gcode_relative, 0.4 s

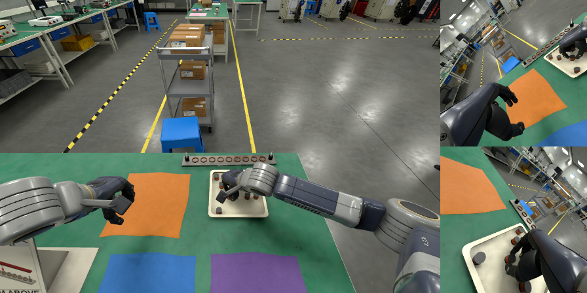R 496 -35 23, 0 0 -100, 87 50 0, 9, tips 15 30 124, 15 64 125, 6 43 74, -10 40 66, -21 39 60. L 357 241 173, 0 0 -100, -100 0 0, 42, tips 15 -18 125, 23 -75 125, 6 -75 125, -10 -40 66, -21 -39 60. Base. Head 0 43. Camera 116 1 611, 73 0 -68, 0 -100 0

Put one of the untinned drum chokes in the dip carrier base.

T1 G91 G1 X-0.3 Y-0.1 Z0.5 A0.0 B0.0 C0.0 S0.0
T1 M100 (thumb) 0.1 5.5 -1.7
T1 M100 (index) 0.3 -4.6 -1.5
T1 M100 (middle) 0.1 0.0 -0.9
T1 M100 (ring) 0.0 0.0 -1.0
T1 M100 (little) -0.2 0.0 -1.1
T2 G91 G1 X-0.1 Y0.3 Z-0.1 A0.0 B0.0 C0.0 S41.6
